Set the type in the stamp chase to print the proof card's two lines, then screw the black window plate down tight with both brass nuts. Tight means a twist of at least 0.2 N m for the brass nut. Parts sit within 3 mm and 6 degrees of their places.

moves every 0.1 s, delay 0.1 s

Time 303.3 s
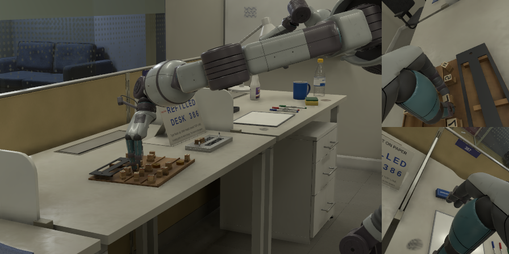C511 R581559894499600500419499559119t521486652i530630654m506630655e699557914 L455624730500600500512500599004t522460653i524425655m509446592e522539669

Lm500500496
Lt502486496i502513496m500500496
Lm500500496
Lm500500496
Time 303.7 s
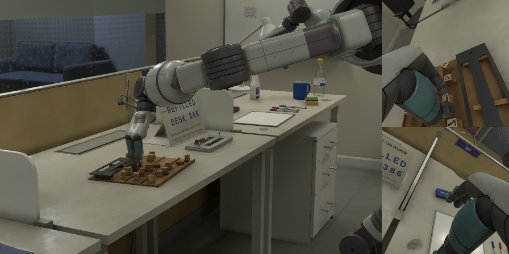C511 R581559894499600500419499559119t521486652i530630654m506630655e699557914 L455624730500600500512500599002t521458653i524426655m509446587e522539669

hold
Lm500500496
L500499500
L500494500m500500496
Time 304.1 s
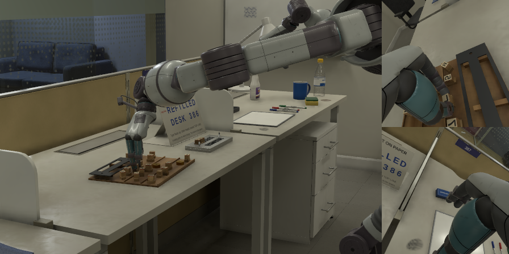C511 R581559894499600500419499559119t521486652i530630654m506630655e699557914 L455624730500600500512500599002t521458653i524425655m509446582e522539669

L500488500
L502479503500501500500m500499498
L505474508499502500500e498490500
L512475521499507499500e496491505
